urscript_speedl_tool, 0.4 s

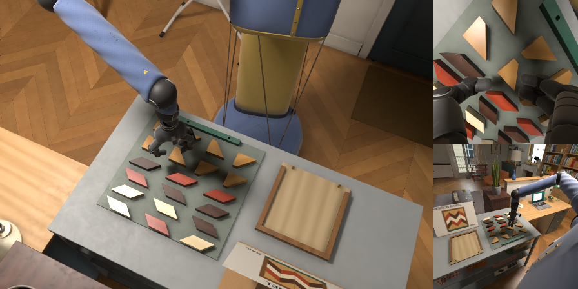R -138 1328 708, 0 100 -1, 93 1 36, 49, tips 0 -36 160, 15 35 161, -15 35 161. Camera 1411, 1 88 48, 100 -2 0

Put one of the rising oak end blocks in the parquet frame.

speedl(in_tool([-0.001, 0.001, 0.019, 0.00, 0.00, 0.00]), a=5)
rq_move(173)
set_thumb([0.000, 0.000, 0.000])
set_index([0.000, 0.000, 0.000])
set_middle([0.000, 0.000, 0.000])
